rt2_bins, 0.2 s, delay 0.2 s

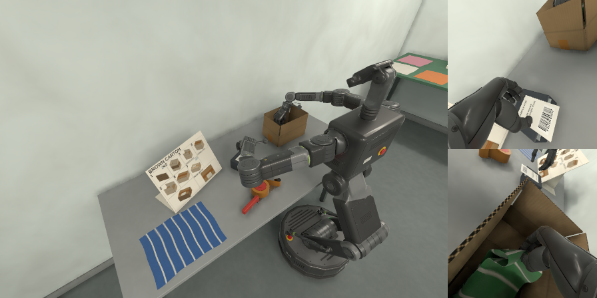R 560 -71 896, 0 -15 -99, 0 99 -15, 0, tips 9 48 120, 19 56 125, 2 59 127, -13 50 122, -27 51 109. L 436 331 932, 8 -3 -100, -94 34 -9, 44, tips 15 -18 124, 21 -77 125, 4 -76 125, -13 -77 121, -28 -79 109. Base. Camera -390 885 1876, 67 -33 -67, -50 -86 -8

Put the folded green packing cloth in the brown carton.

0 128 135 122 126 129 128 255 128 128 128 128 128 128 128 128 128 128 128 128 128 128 128 128 128 128 128 128 128 138 128 128 128 128 128 128 128 128 128 128 128 128 128 128 128 128 128 128
